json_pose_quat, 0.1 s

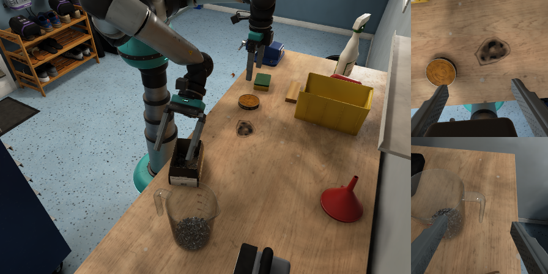R 370 -422 190, 8 -76 -65, -100 -5 -5, 80. L 424 -13 223, 0 0 -100, 0 -100 0, 80. Camera 678 -844 714, -34 65 -68, 89 46 1
{"right": {"position": [0.370, -0.422, 0.190], "rotation": [0.271, 0.651, -0.632, 0.321], "gripper": 0.080}, "left": {"position": [0.424, -0.013, 0.223], "rotation": [0.000, 1.000, 0.000, 0.000], "gripper": 0.080}}

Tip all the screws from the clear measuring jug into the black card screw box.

{"right": {"position": [0.368, -0.424, 0.178], "rotation": [0.273, 0.651, -0.631, 0.320], "gripper": 0.041}, "left": {"position": [0.424, -0.012, 0.223]}}
